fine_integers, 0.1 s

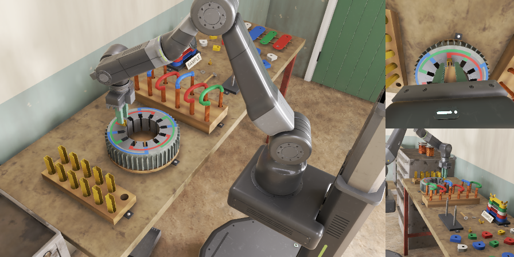R 588 132 116, 1 1 -100, 27 -96 0, 24. Base. Camera -65 776 891, 37 -64 -67, -84 -54 5
58813,13222,11564,-31085,-4252,-153,2412,0,0,0

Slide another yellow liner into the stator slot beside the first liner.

58074,14375,12487,-31123,-3981,-137,2412,1,10,2
